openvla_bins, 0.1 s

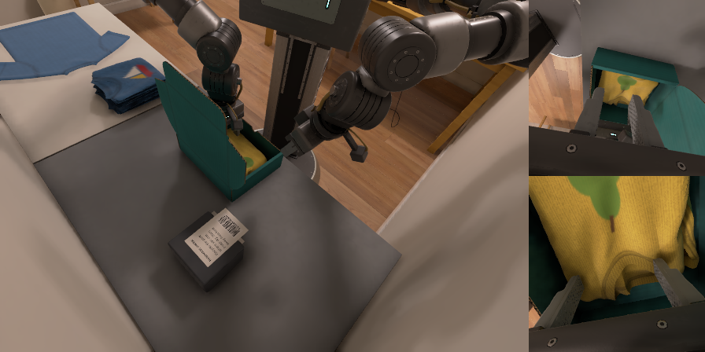R -120 -110 780, -10 56 82, -73 52 -44, 86. L 64 -66 595, -38 23 90, -73 53 -44, 32. Base. Camera 625, 10 -56 -82

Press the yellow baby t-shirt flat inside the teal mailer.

128 129 130 128 128 128 199 128 128 128 128 128 128 73 128 128 128
